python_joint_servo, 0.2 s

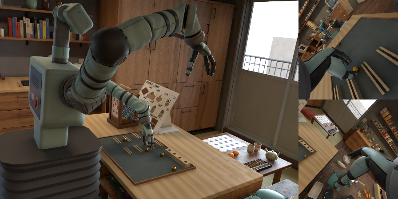R joints 36 129 -9 104 146 -82 41, 380 -409 525, 0 0 -100, 100 0 0, 81, tips 13 -10 103, 18 89 104, 3 89 105. L joints 69 34 -83 74 120 -48 -40, 481 21 47, 0 0 -100, 0 100 0, 30, tips 13 -18 104, 18 -60 105, 4 -60 105. Torso joints 304. Base. Camera -251 -1069 664, 53 80 -27, 84 -53 8
right.servo_j([0.629, 2.257, -0.152, 1.815, 2.541, -1.423, 0.708])
right.gripper.move(0.081)
right.move_thumb(0.013, -0.010, 0.103)
right.move_index(0.018, 0.089, 0.104)
right.move_middle(0.003, 0.089, 0.105)
left.servo_j([1.203, 0.591, -1.446, 1.297, 2.090, -0.835, -0.693])
left.gripper.move(0.030)
left.move_thumb(0.013, -0.018, 0.104)
left.move_index(0.018, -0.060, 0.105)
left.move_middle(0.004, -0.060, 0.105)
torso.move(0.304)
base.move(0.000, 0.000, 0.000)

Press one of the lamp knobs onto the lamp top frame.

left.servo_j([1.195, 0.584, -1.444, 1.285, 2.088, -0.834, -0.702])
left.move_thumb(0.013, -0.018, 0.105)
